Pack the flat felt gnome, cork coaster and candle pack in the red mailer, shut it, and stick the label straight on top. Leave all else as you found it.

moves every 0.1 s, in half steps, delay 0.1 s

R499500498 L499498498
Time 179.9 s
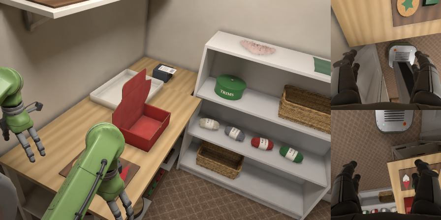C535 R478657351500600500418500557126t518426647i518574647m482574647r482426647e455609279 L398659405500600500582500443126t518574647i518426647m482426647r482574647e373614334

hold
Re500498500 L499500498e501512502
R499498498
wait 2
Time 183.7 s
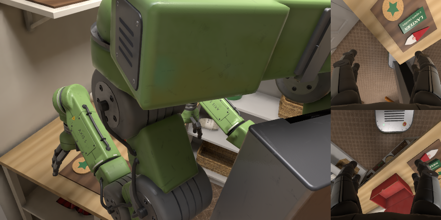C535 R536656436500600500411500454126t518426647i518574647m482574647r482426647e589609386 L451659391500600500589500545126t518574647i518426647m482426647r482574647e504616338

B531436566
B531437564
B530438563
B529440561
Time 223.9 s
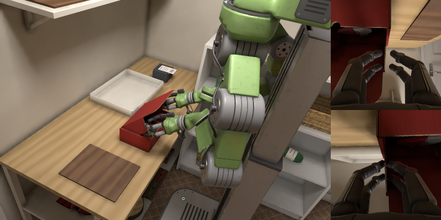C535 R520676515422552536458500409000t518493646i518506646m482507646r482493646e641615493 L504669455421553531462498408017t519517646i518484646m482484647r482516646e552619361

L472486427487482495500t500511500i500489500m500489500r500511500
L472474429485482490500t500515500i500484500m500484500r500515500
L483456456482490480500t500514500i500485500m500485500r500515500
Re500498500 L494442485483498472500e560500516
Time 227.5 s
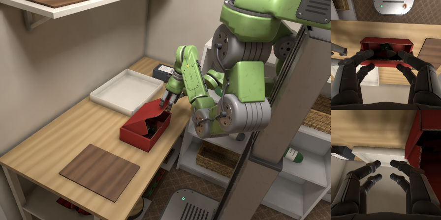C535 R529667531444567549451521415020t518482646i518518646m482518647r482482646e637613480 L525656482485598510460503409055t519536646i518464646m482464647r482536647e553616404

R442492522502498462500 L533556486r500501500
R443494514500498462500 L529558487
R441498494492498465500 L525560485
R441504474483500470500 L521562488
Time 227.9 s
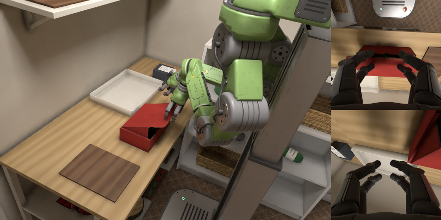C535 R516667533466582546461532414020t518482646i518518646m482518647r482482646e615621488 L532670479485598510460503409055t519536646i518464646m482464647r482536647e554620398

R447512453471502477500 L517562490
R453516441466502484500 L513562493
R459516436464502486500 L510556495
R459516436463504488500 L508546497
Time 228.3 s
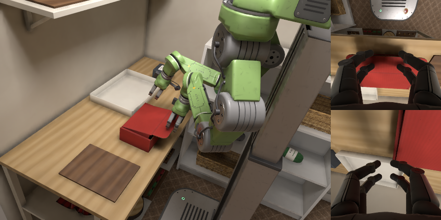C535 R506671520478594525462515409020t518482646i518518646m482518647r482482646e597622492 L534683478485598510460503409055t519536646i518464646m482464647r482536647e554622395

R459518434463504488500 L506526497
R459520434464504488500
R459526432466504486500
R459532432470502485500
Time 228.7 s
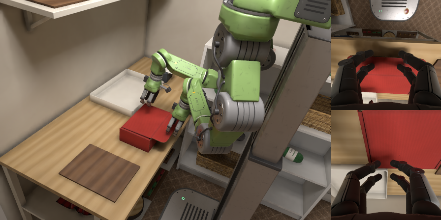C535 R498675507487599503460498408020t518482646i518518646m482518647r482482646e581622494 L535685478485598510460503409055t519536646i518464646m482464647r482536647e554623395

R468540441480500484500
R477544454491500487500
R489542473495500492500
R499532490
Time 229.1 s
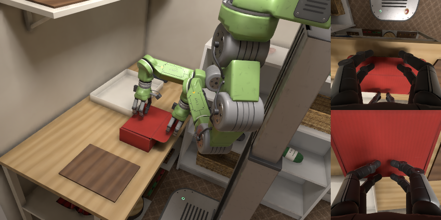C535 R492684497497600494459493409020t518482646i518518646m482518647r482482646e571622494 L535685478485598510460503409055t519536646i518464646m482464647r482536647e554623395

R504518500
L502500500
Rt500501500i500496499m500496499r500504499
Rt500505499i500491497m500490497r500508497
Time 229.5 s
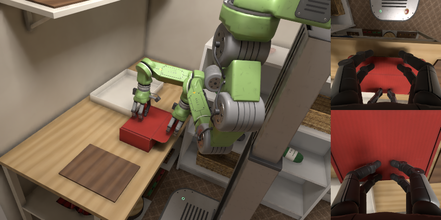C535 R492686497497600494460493409019t518482646i518517646m482517646r482483646e571622494 L535685478485598510460503409055t519536646i518464646m482464647r482536647e554623395

Rt500507498i500488496m500488496r500511496e504492500 L500504500e500490500
Rt500499501i500504501m500504501r500496501 L504516498500502500500
Rt500495503r500492503 L507530493
R502498500500500500500t500493503 L502496500500500500500
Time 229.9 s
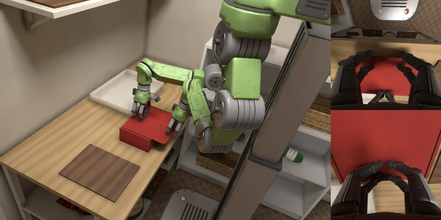C535 R492686496497600494460493409012t519486645i518515645m482514646r482486645e571621494 L535688477485598510459503409055t519536646i518464646m482464647r482536646e554622395

R502500500t500493503 L498482502
Rt500494502r500497501
Rt500495502
Rt499494502
L500500500
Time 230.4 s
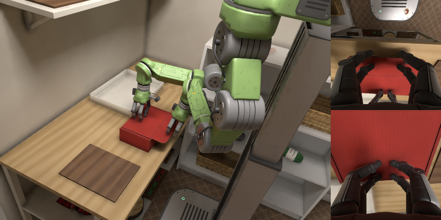C535 R492686496498600493460493409019t519483646i518518646m482518646r482483646e570621494 L535686478485598510459503409055t519536646i518464646m482464647r482536647e554622395

R502506502 L504512498
R502510504t500494502 L508526495
L509534493
L509538493
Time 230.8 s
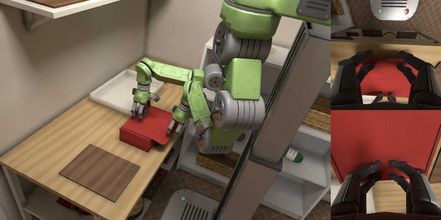C535 R492686496498600494459493409019t519483646i518518646m482518646r482482646e570621494 L536690477485598510459503409055t519536646i518464646m482464647r482535646e554622395

R501494506 L509542493
R495474509r500498501 L510540495
R474470521494500505500r500500501 L521524490502500496500
R453480531489500507500t500501500r500501500 L536504482501500494500r500502501
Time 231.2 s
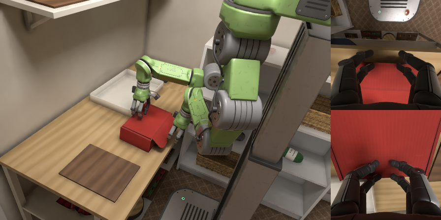C535 R490682498497600492460491409024t518477648i518518646m482518646r482481647e568620495 L539696476485598510459503409055t519536646i518464646m482464647r482535646e554623394

R439490535487500507500t500504499 L536476482499502494500
R437496535487502507500 L525450487
R453514527491502507500 L513436495498500496500r500499500
R474536517494500505500t500501499 L506438497
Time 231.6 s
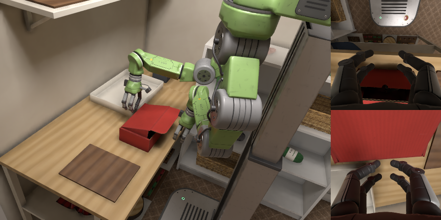C535 R476683505492598482460481411021t518481647i518518646m482518646r482482647e557617500 L544686473489599509459504409055t519536646i518464646m482464647r482537647e554621390

R493546507496500502500t500501499 L504458500
R504544500
R506528497
R504510498
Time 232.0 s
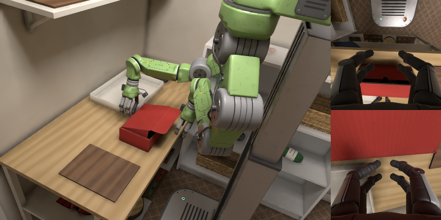C535 R476691506492598481460479411020t518482646i518518646m482518646r482482647e556618501 L545683473489599509459504409055t519536646i518464646m482464647r482536647e554620390

hold
hold
R508500499 L485492506
R512498497 L471486513500502500500
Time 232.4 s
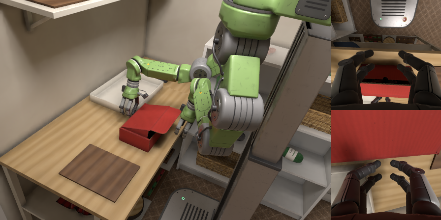C535 R477691506492598481460479411020t518482646i518518646m482518646r482482647e556618501 L542682474489599509459504409055t519536646i518464646m482464647r482536647e554620391

R510498497500502500500 L467490516
L471498513
L471504513
L467508516
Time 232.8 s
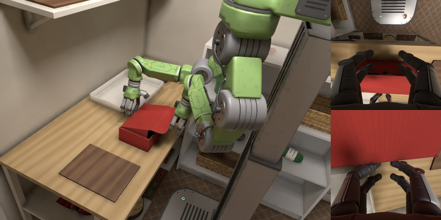C535 R477691506491598481459479411020t518482646i518518646m482518646r482482647e557618501 L536681476489599509458504409055t519536646i518464646m482464647r482536647e554620395

R506502497500500500500 L462512518
L460512520
L460510520500498498500
R508498497498500498500 L460508518500498496500
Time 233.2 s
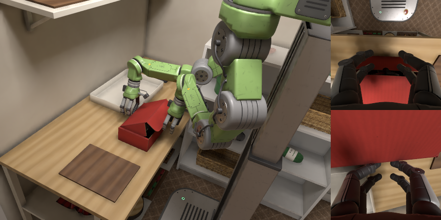C535 R477691506490598482459479411020t518482646i518518646m482518646r482482647e557619500 L528684480490599509458504409055t519536646i518464646m482464647r482536647e554621400

R508484495498500496500t501500501i500500501 L462508518500500496500
R510466495497498492500 L465506516498500496500
R527454487495498490500 L479502510
R544452479495498488500 L492498503
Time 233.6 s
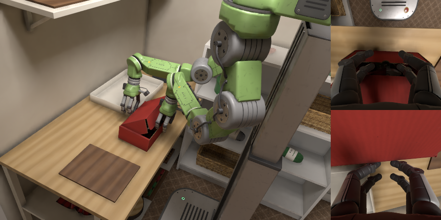C535 R479685505495598479459479411021t518481647i518518647m482518646r482482647e558617500 L521685483493599507458504409055t519536646i518464646m482464647r482536647e552622406

R554454474495498490500 Lr500500499
R550462475497498492500t501501499i500500499
R536486482
R523508489 Lm500499500
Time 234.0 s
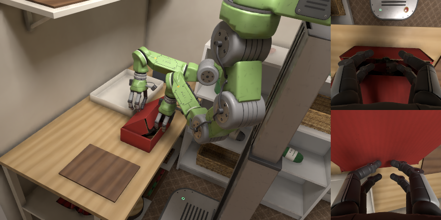C535 R489677500500597478459480411017t518484646i518518646m482518646r482482647e565618498 L522685483492599507458503409055t519536646i518464646m482464647r482536646e552622406

R515518492t500498501 Lm500499500
R515524492t500496501 L500498502
R515526492500502502500t500495502 L504498500502500502500r500500501
R513524493503502508500 L510498497502500504500
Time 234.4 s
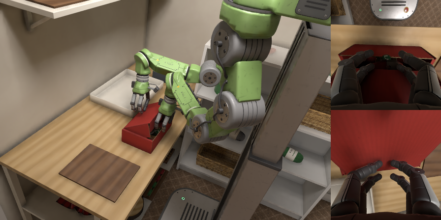C535 R491680499500598478459480411016t518486645i518518646m482518646r482482647e567619498 L522685483492599508458504409055t519536646i518464646m482464647r482536646e552622406

R513526493503502510500t500493503 L519496492503500506500
R515532492503504512500 L525494489
R513534493505504513500t501492504 L531484485502500502500
R510532495505504512500t501491504 L533476484
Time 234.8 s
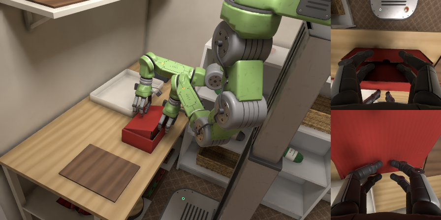C535 R493683499491598481459480411016t518486645i518518646m482518646r482482647e574622496 L527684481489599509458504409055t519536646i518464646m482464647r482536647e554621401

R506524495503502508500t501490504 L521482490
hold
Rt500491503
R502508502
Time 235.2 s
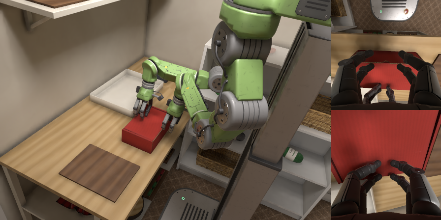C535 R493685498488598483459479411019t519482647i518518646m482518646r482482647e577623495 L529682480489599509458504409055t519536646i518464646m482464647r482536647e554621399

hold
L502498500
R502494502 L498486496500502500500t500495500i500505500m500506500r500494499
R504470504t499491503 L487462491498506500500t500489500i500511500m500511500r500488499
R511450513502492500500t499496501 L468450479496516498500t500489500i500512500m500512500r500488500
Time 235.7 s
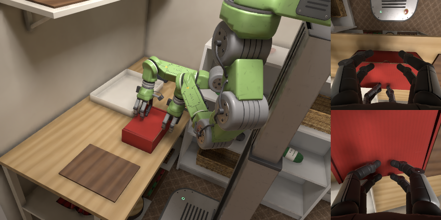C535 R494684498489598483459479411025t519477649i518518646m482518646r482482647e577622495 L529680479490599509457504410050t519533646i518467647m482466647r482533646e554620399

R527442527508480499500t500505498 L446452466494526497500t500489500i500512500m500512500r500489500
R538448538512472497500t500507497 L433458455491532495500t500498500i500503500m500504500r500497500
R543458542512470495500 L426460452491536495500t500493498i500510497m500511497r500490497
R543466546512468495500 L424462452491536495500t500497500i500504500m500504500r500496500
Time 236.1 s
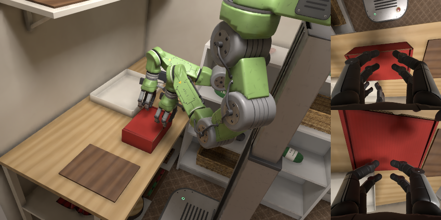C535 R500672504492599487473485405022t518480647i518518646m482518646r482482647e580619496 L517670471494600507440502420028t519522646i518478646m482478647r482522646e555618400

R543466548513468495500t500501500 L425462454489536495500t500497500i500506499m500506499r500495499
R543466546513468495500 L433464457490532497500t500492498i500512496m500512496r500488496e479496526
R543468544513468495500 L446470466494526497500t500501500i500500501m500500501r500501500
R540472540512472495500 L465482476496518498500t500496499i500505499m500506499r500495499
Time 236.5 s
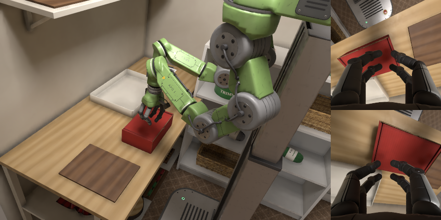C535 R509665515497600494495494400020t518482647i518518646m482518646r482482647e584615495 L501662462499600502422501437010t519515645i518489644m482489644r482512644e551616405

R534476533510478497500 L487492487t500503502i500493503m500493503r500506503
R522484520506486497500
R511492509504494498500 Lr500505502
hold
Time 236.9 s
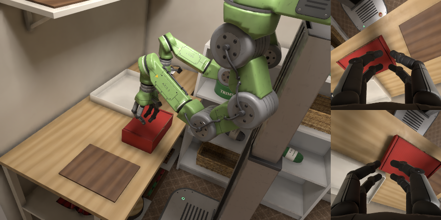C535 R515661521499600499509499400020t518482647i518518646m482518646r482482647e586613495 L498661459500600500419500442018t519517646i518483646m482484647r482516646e550616405

Lm500499500
hold
R502504498 L502504500
R502516498e502512500 L502516500e498516502
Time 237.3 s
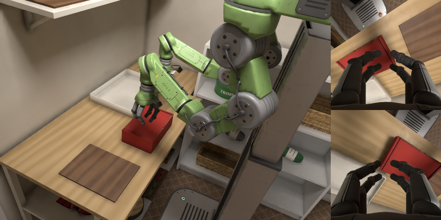C535 R515661521500600500509500400020t518482647i518518646m482518646r482482647e586613495 L498661459500600500419500442019t519518647i518482647m482482647r482518646e550616405

R502532498e502526500 L502532500e500530500
R502542500e502534500 L502542498e500538500
R502542500e502536500 L502540498e500538500
R502536500e500536500 L502534500e500536500
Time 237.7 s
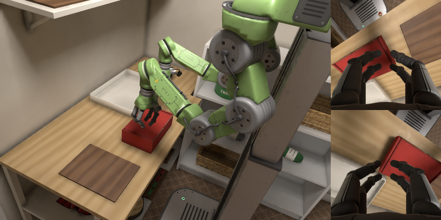C535 R515669521500600500509500400020t518482647i518518646m482518646r482482647e586620495 L498668459500600500419500442019t519518647i518482647m482482647r482518646e550624405

R502534498e500538500 L502534500e500536500
R502534498e500538500 L502536498e500536500
R502532498e500536500 L502534498e500536500
R502522500e498530500 L502522498e498532502
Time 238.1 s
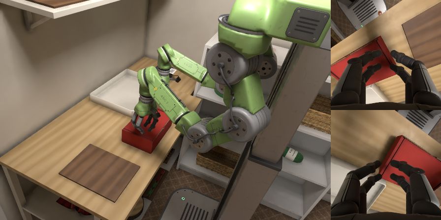C535 R515677521500600500509500400020t518482647i518518646m482518646r482482647e587628495 L498676460500600500419500442019t519518647i518482647m482482647r482518646e550631405

Re498518502 Le496518502
L502500500
hold
hold
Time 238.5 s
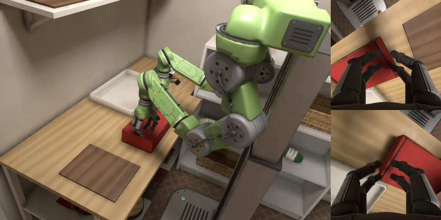C535 R515678521500600500509500400020t518482647i518518646m482518646r482482647e586630495 L498678459500600500419500442019t519518647i518482647m482482647r482518646e550634405

hold
R503498508513498495500t500499500i500501500m500501500r500499500 L499496494499510506500t500495500i500505500m500505500r500496500
R504496522527498487500 L497492490499522514500r500495500
R509492549535498484500 L498488484500534522500t500495500i500506500m500506500r500495500
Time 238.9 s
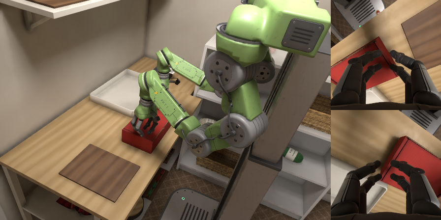C535 R516678523504599509511509401021t518481647i518519646m482518646r482482647e585629495 L498677459495600500415496448012t519514647i518485647m482485647r482515647e551635404

R514490577537498484500 L498488480499542526500t500496500i500505500m500505500r500495500
R518492593536498482500 L496490480499546528500t500496499i500506498m500506498r500495498
R520492596536498482500 L494490481499546528500t500499500i500502500m500502500r500498500
R520492596538498484500 L494490479499546528500
